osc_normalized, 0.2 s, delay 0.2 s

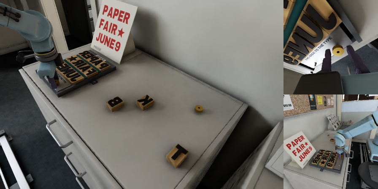R 448 331 34, 0 0 -100, -53 -85 0, 38. Base. Camera 305 -266 434, 53 52 -67, 71 -70 2

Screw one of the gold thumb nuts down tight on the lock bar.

[-0.046, -0.006, -0.003, -0.001, -0.003, 0.683, -0.06, 0.000, 0.000, 0.000]
